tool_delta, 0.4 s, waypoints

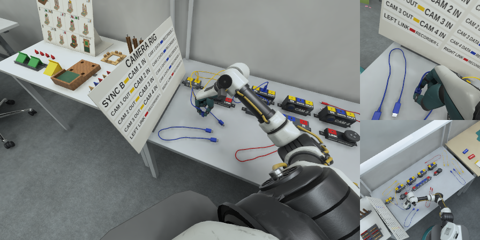R 117 541 451, 5 98 -21, -89 14 44, 0, tips 16 35 124, 16 56 125, 7 45 63, -10 43 56, -22 42 51. Base. Head -29 50. Camera 1403, 2 80 60, 100 -3 0

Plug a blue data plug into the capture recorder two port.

R522509512499507496501t502526489i505473487m500500501r500500500l501500500 B500500500
